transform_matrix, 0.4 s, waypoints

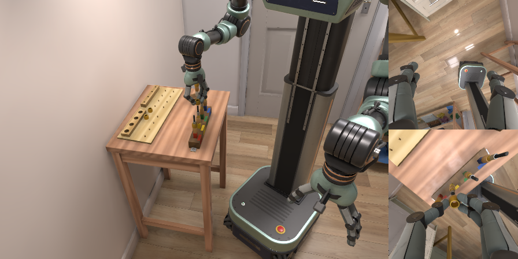R 290 -288 181, -4 1 -100, -99 16 4, 14, tips 0 -16 146, 12 15 147, -12 16 146. L 524 335 253, 0 0 -100, 0 -100 0, 126, tips 0 75 145, 12 -74 147, -12 -74 147. Base. Camera 972 410 850, -52 -56 -65, -69 72 -6
right matrix: -0.156 -0.987 -0.036 0.290 -0.988 0.156 0.009 -0.288 -0.004 0.037 -0.999 0.181; gripper: 0.014; thumb: 0.000 -0.016 0.146; index: 0.012 0.015 0.147; middle: -0.012 0.016 0.146
left matrix: 1.000 0.000 -0.002 0.524 0.000 -1.000 -0.001 0.335 -0.002 0.001 -1.000 0.253; gripper: 0.126; thumb: 0.000 0.075 0.145; index: 0.012 -0.074 0.147; middle: -0.012 -0.074 0.147
base: 0.000 0.000 0.000

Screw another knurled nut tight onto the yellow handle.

right matrix: -0.139 -0.990 -0.037 0.292 -0.990 0.138 0.026 -0.287 -0.021 0.041 -0.999 0.152; gripper: 0.000; thumb: 0.000 -0.007 0.143; index: 0.012 0.008 0.144; middle: -0.012 0.010 0.144
left matrix: 1.000 0.000 -0.001 0.524 0.000 -1.000 -0.001 0.335 -0.001 0.001 -1.000 0.253
